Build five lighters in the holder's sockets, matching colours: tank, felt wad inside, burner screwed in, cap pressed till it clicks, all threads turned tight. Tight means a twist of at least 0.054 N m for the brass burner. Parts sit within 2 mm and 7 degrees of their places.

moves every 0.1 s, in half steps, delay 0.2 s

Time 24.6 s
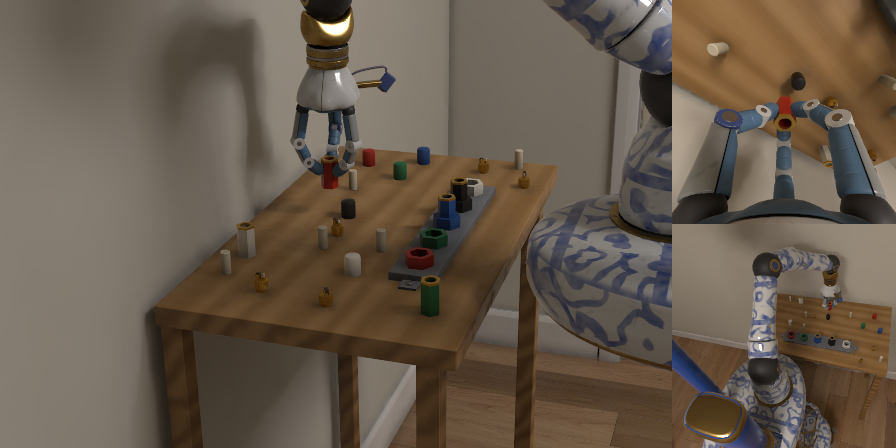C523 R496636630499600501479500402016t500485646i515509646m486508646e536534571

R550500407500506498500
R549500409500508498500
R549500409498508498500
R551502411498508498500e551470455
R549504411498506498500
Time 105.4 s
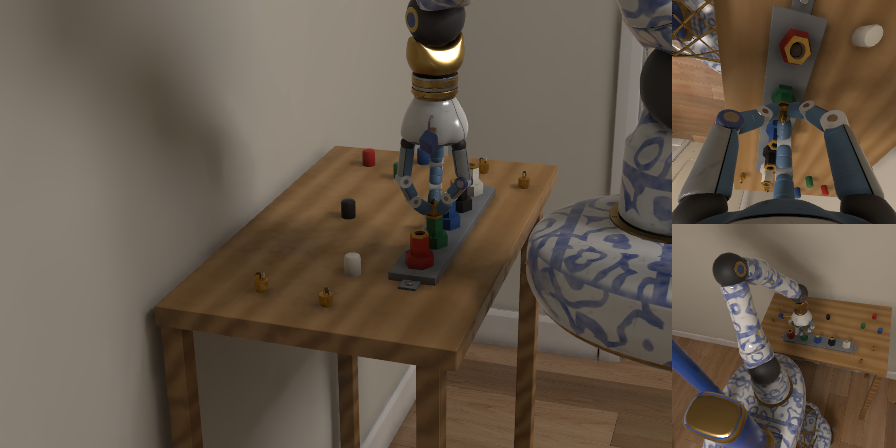C523 R530639595500600499430500571010t500487646i512506646m490507645e559515550

R500500500500608500500e473526458
R500500500500608500500
R500500500500608502500
R500500500500610502500e471536458
R500500500500608500500
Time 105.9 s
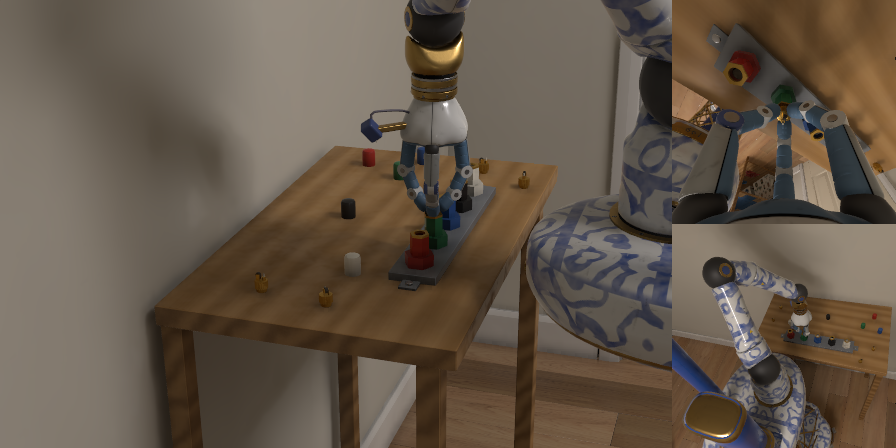C523 R530639595500600500526500596010t500487646i512506646m490507645e552522539

R500500500500608500500i476488484m520486486
R500500500498608500500
R500500500498608500500e474544468
R500500500500610500500
R502500500500610500500
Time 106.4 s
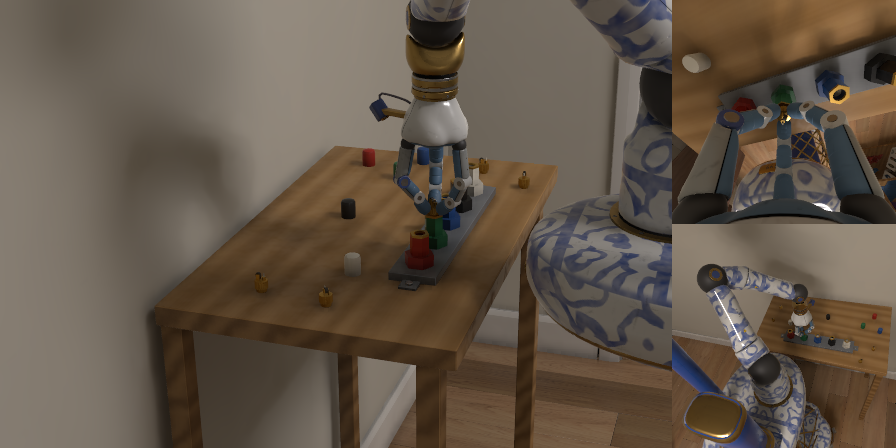C523 R530639595500600499597500526010t500487646i511506646m489506646e544532529

R502500500500610500500
R500500500500606500500e478542475
R500500500500598500500
R502502500500586500500
R502502500500550500500
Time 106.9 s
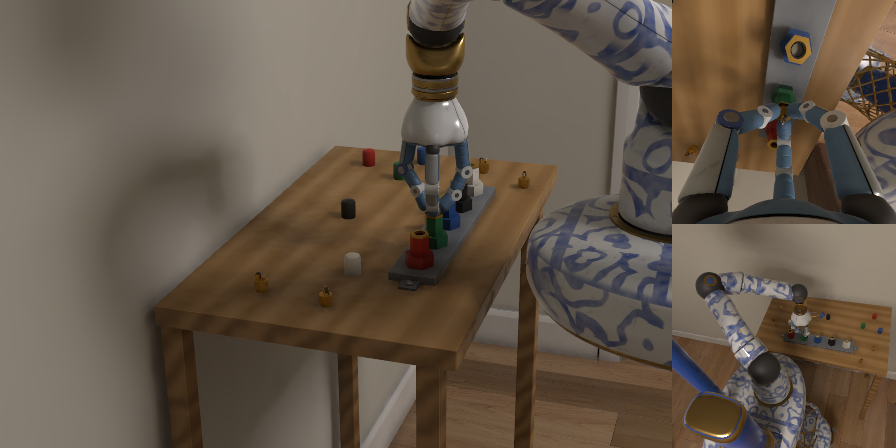C523 R530639595500600500572500430010t500487646i511506646m489506646e538544521

R500500500500516500500
R500498502500502500500t500515492i479489487m517488489
Rt500512494i483492490m513490492
Rt500511495i485493492m512491493
R500500500t500505498i494497497m505496497
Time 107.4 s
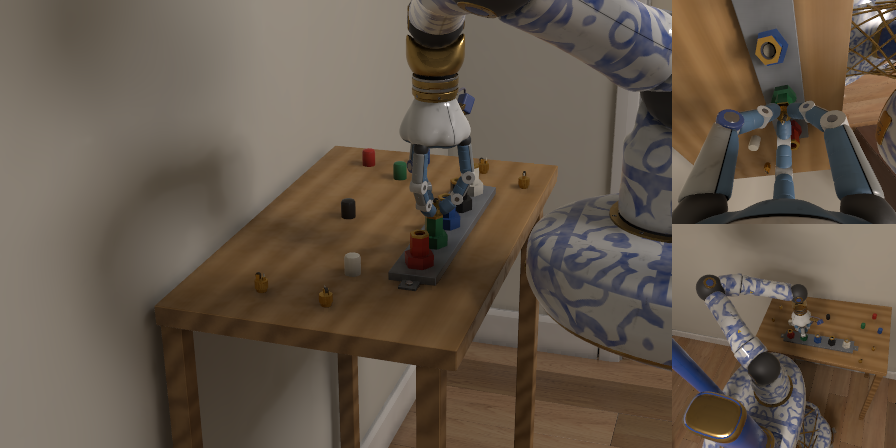C523 R530639595500600500547500411010t500487646i511506646m489506646e537547519

Rt500500499i501500500m501500500
R500500500500484500500t500499500m500501500
R500500500500460500500t500499499i501501499m499501499e504492504
R500500500500430500500t500498499i501501499m498501499
R500500500500406500500t500496500i504502500m496502500
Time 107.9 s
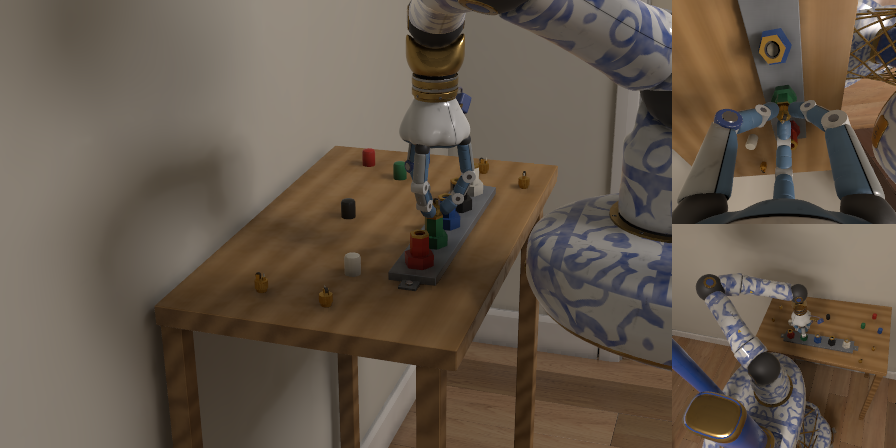C523 R530639595500600500555500416014t500484646i513507647m488507646e537547520

R502498500500394500500t500493500i507503500m494504500
R500498500502392500500t500495501i506503500m495503501e519462519
R500500500502390500500i503502500
R500500500500390500500
R500498502500392500500e524462531
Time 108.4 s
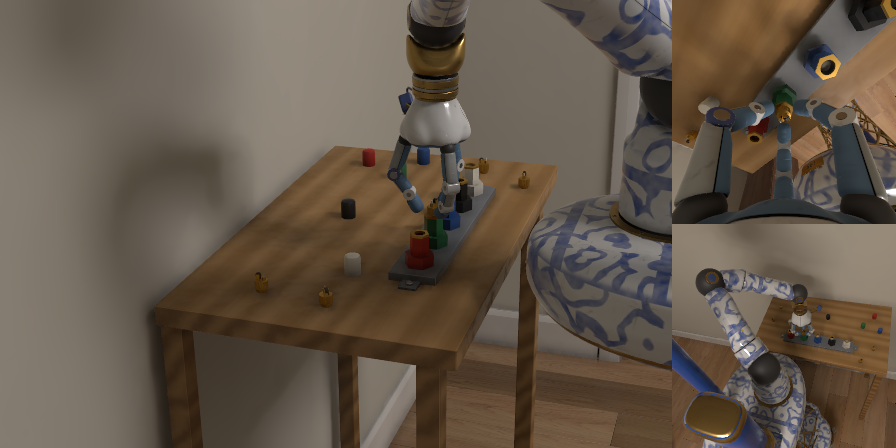C523 R530639595500600500600500493027t500478646i519510646m482510646e541538524

R500498500500392500500
R500500498502392500500
R500500502502390500500
R500498502500392500500e522468537
R498498500500392500500
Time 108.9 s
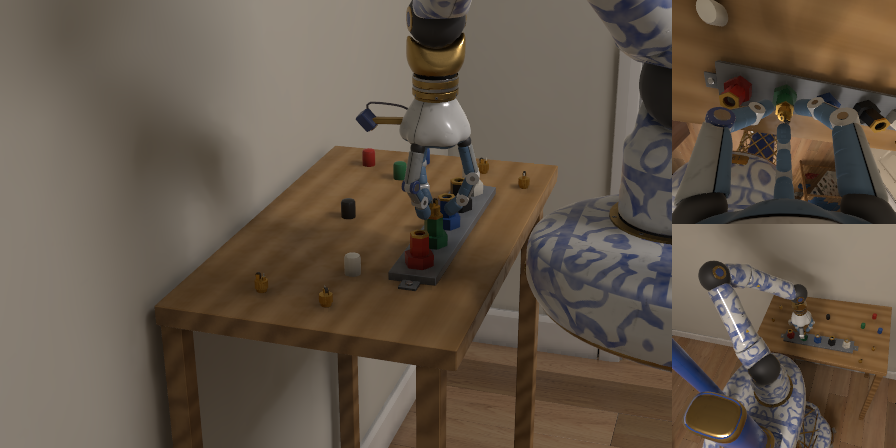C523 R530639595500600500556500583028t500478646i519511646m481511646e548527533

R500500500500390500500
R500500500500392498500
R500500500502392500500
R500498500502390500500e524480537
R500498502500390500500
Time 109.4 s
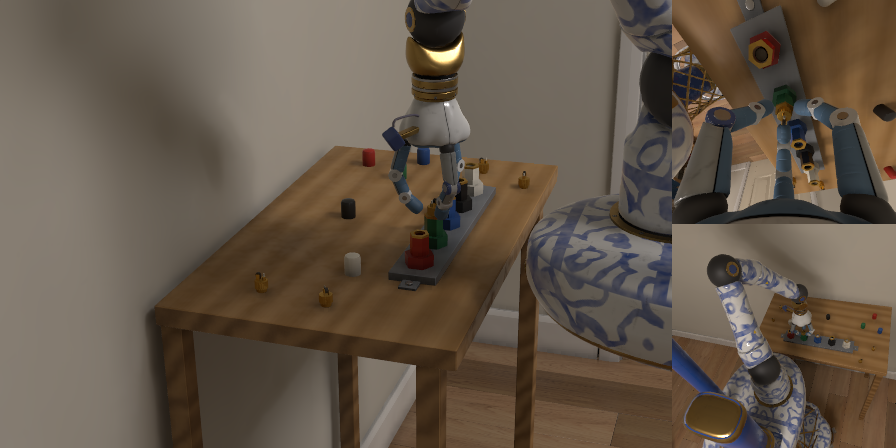C523 R530639595500600500456500590028t500478646i519511646m481511646e555518544

R500500500500394500500
R500500500500392500500e518490529
R500500500500390500500
R500500500502392498500
R500498502502394500500
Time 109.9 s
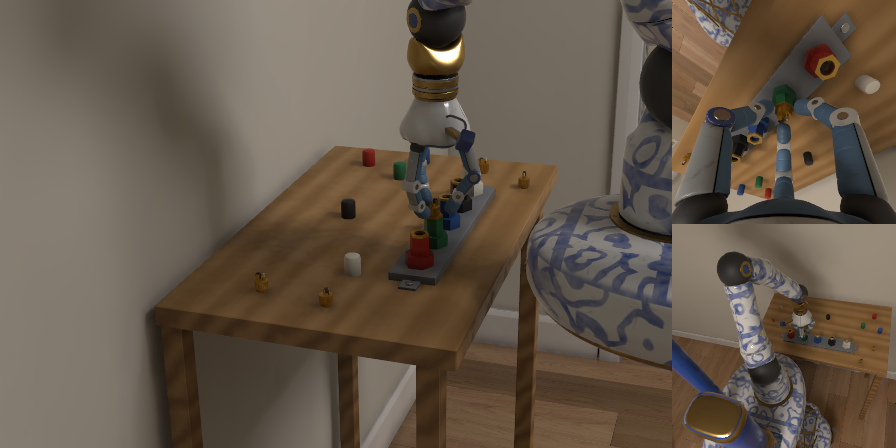C523 R530639595499600500400499506028t500478646i519511646m481511646e561513554

R500498500500404500500
R500500500500420500500
R500500500500452500500
R500500500500482500500
hold
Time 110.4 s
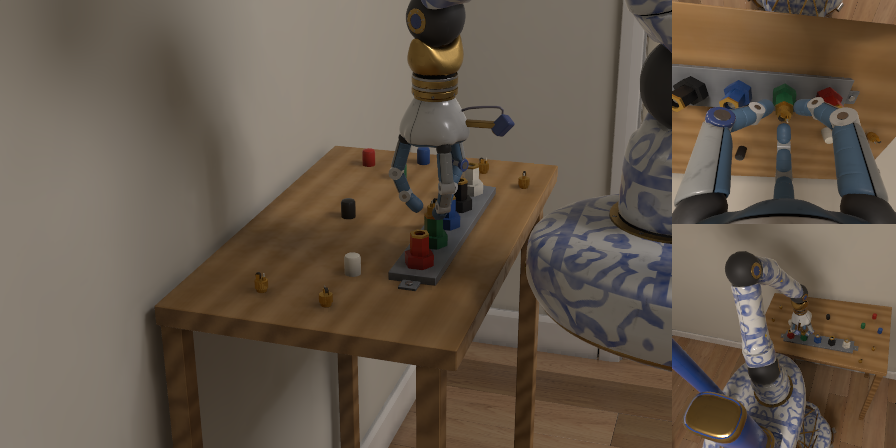C523 R530639595500600500431500427028t500478646i519511646m481511646e566511561

hold
R500498500500502500500t500501500i499500500m501499500
Rt500507500i494497500m506497500
R500500502500502500500t500512500i490494500m510495500
R500500502500504500500t500505498i494496497m506497497
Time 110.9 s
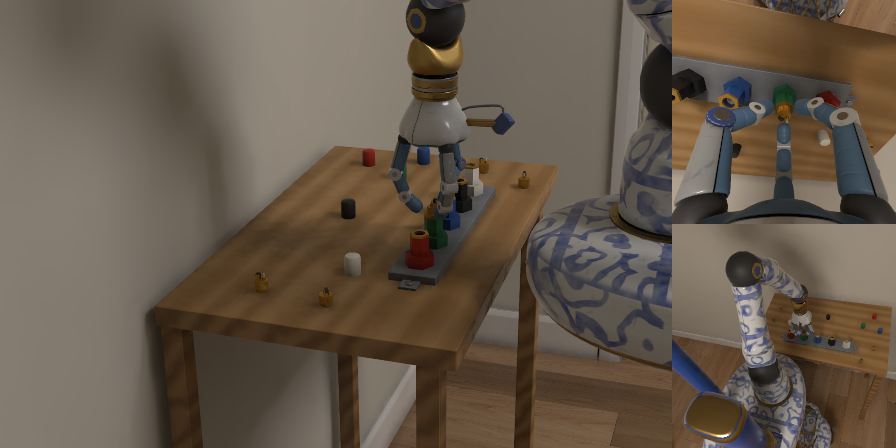C523 R530639595500600500434500425027t500478646i519511646m482510647e566511561

R500500500500512500500t500501500i499499500m501499500
R500500500500524500500t500504498i495497497m505497497e493502488
R502500500500548500500t500512495i486492493m514492493
R500498500500570500500t500519491i477487486m522487486
R500498500498590500500t500519490i476486484m523486484
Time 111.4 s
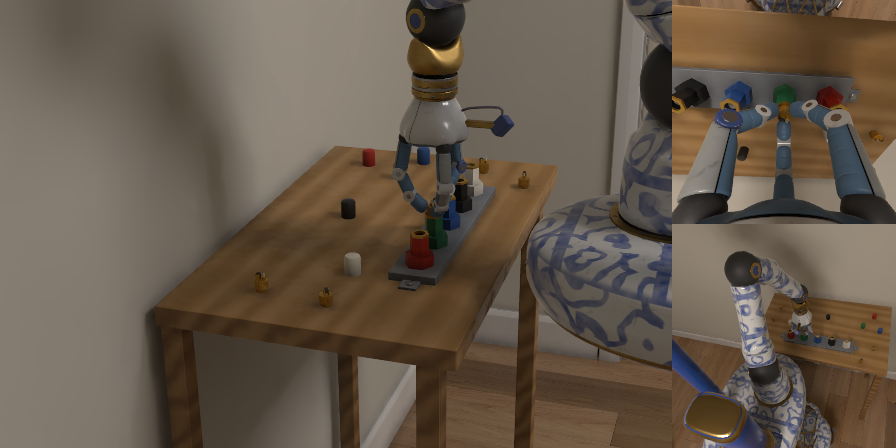C523 R530639595500600500427500432015t500485646i514508646m487507646e565512560

R500500500498602500500i476487484m522487485
R500500500500606500500e482510469
R500500500500610500500m520486485
R500500498500610500500i475489484
R500500500500608500500e478516463
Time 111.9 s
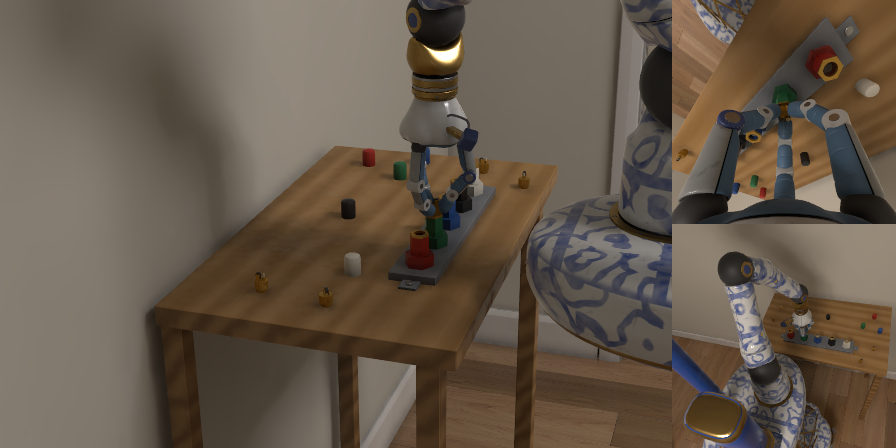C523 R530639595500600500402500522010t500487646i513506646m491507645e562513555

R500500500500608500500
R500500500500608502500
R500500500500610502500e474524460
R500500500498608500500
R500500500500608500500i475489484m519485486
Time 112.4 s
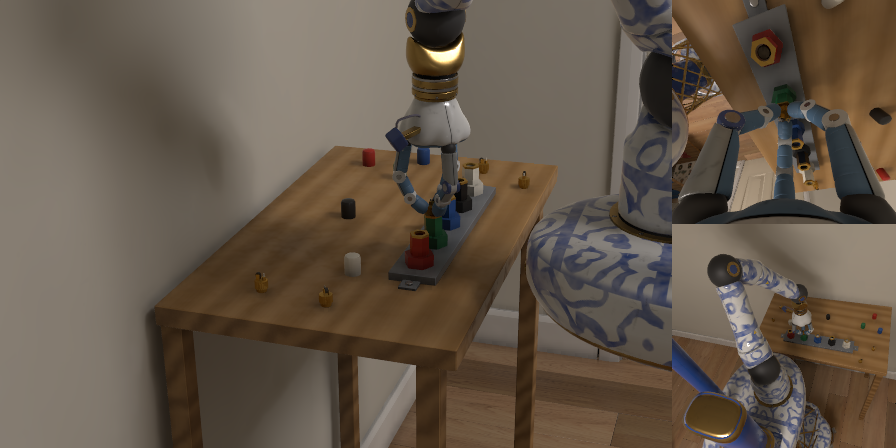C523 R530639595500600500471500596010t500487646i513506646m490507645e556518545

R500500500500608500500e473534458
R500500500500608500500
R500500500500608500500e474540460
R500500500500608502500
R500500500500606502500
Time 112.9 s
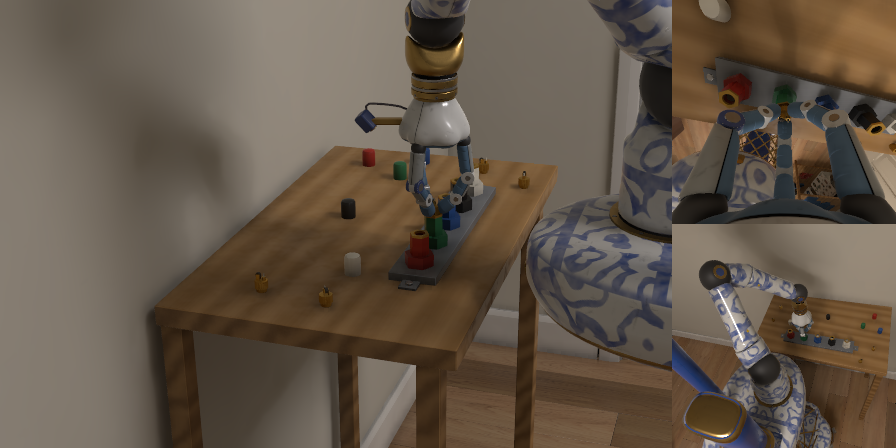C523 R530639595500600500568500574010t500487646i513506646m490507645e548527533

R502500502500588500500i474490484m519484486e478536473
R502500502500568500500
R500500500500562500500t501517491i476492486m517485488
R502500502500560500500t501518490i474491484m519484486
R502500502500560500500t501518490
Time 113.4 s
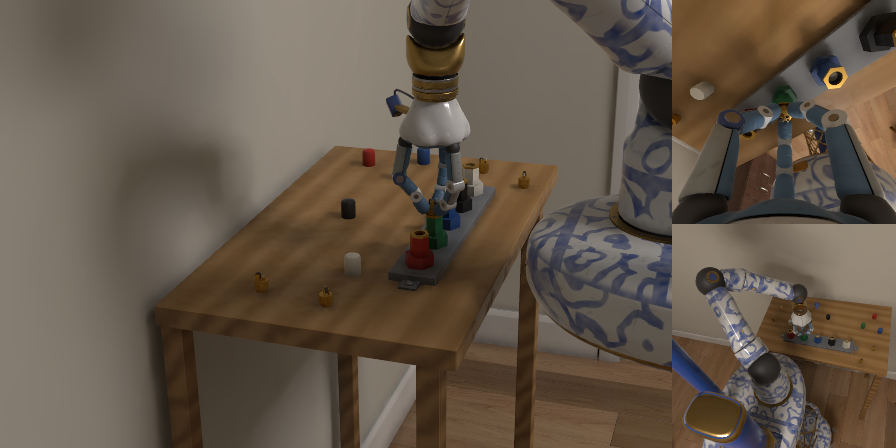C523 R530639595500600500600500499010t500487646i513506646m490507645e542536525

R502500502500556500500t501518490e485526487
R500500502500482500500t501518490i472494484m516482486
Rt501518490i471496484m514480486
hold
hold
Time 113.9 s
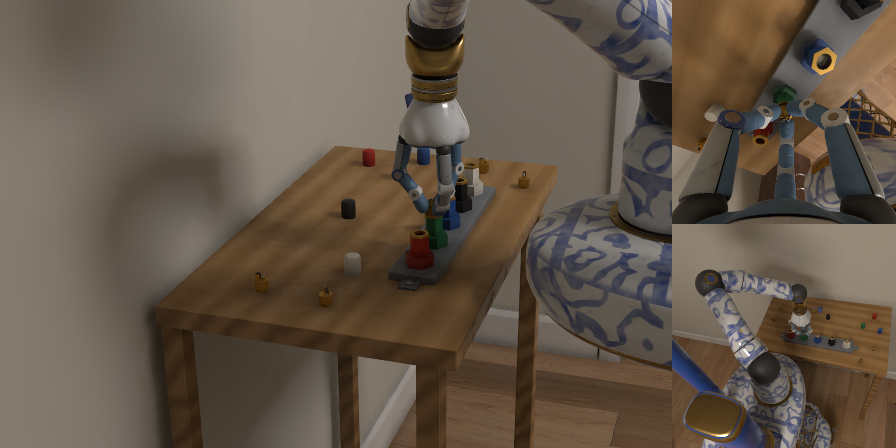C523 R530639595499600500597500477010t500487646i514505646m492508645e540540523

hold
Rt501511494i483494491m512490492
Rt500502499i497499499m502498499
Rt500499500i501500500m499500500
Rt500499500i501501500m499500500
Rt500498500i501502500m498500500
R500498500500494500500t500498500i501502500m498501500
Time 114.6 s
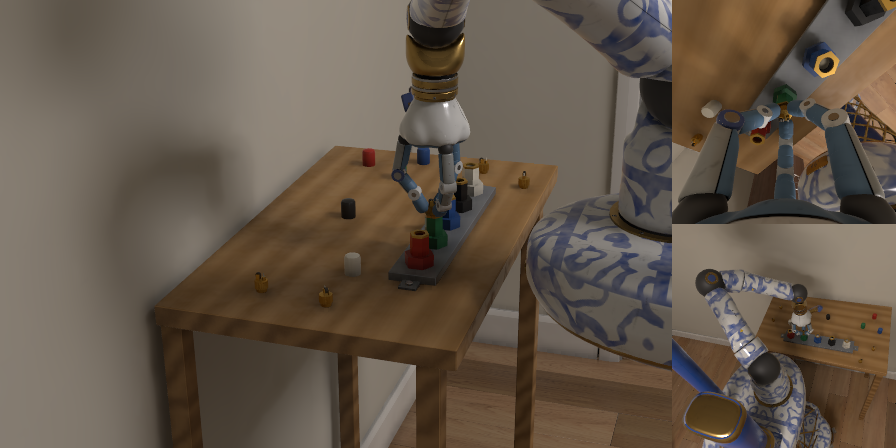C523 R530639595500600500598500478013t500486646i515505647m490509646e540539524

R500492500500460500500t500495500i504504500m494502500
R500484498500424500500t500495500i503504500m494502500
R496470494500408500500m495501500
R489460489502406500500
R476464475502408500500
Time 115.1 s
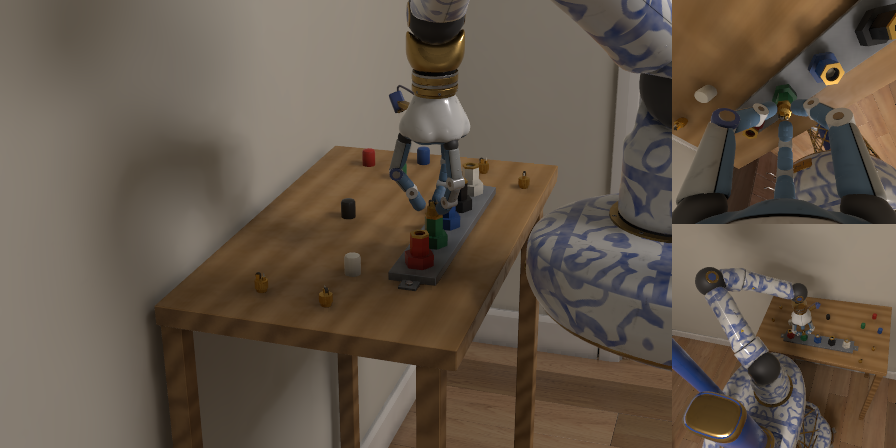C523 R530637595499600500600501507022t500481646i518508646m485511646e543535525

R462474462500406498500e542472495
R453486453500406498500e534480496
R451494449500408500500m499500500e528480502
R451498449500408500500e522480507
R451500447500406500500e515484511
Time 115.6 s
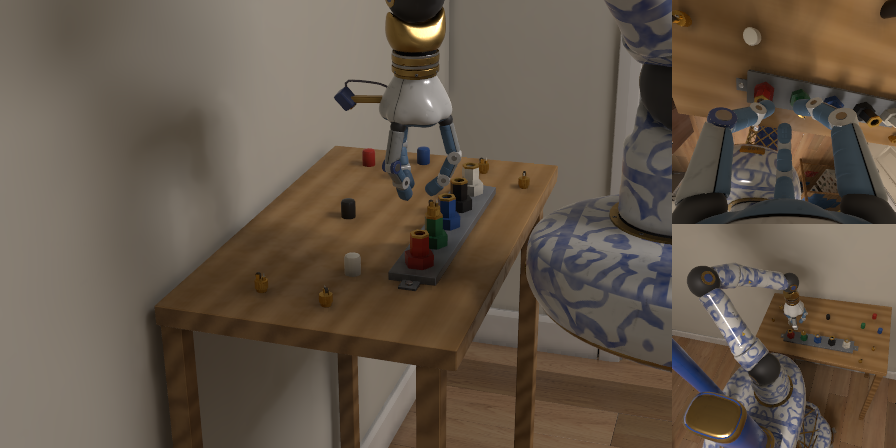C523 R522629587500600500555500583026t500479646i519510647m483511646e555525526

R451500447500406500500e511488511
R451502449498408500500e505492510
R451506449498408500500e497498512
R451512449500408500500e491502511
R453520451500406500500e483506509
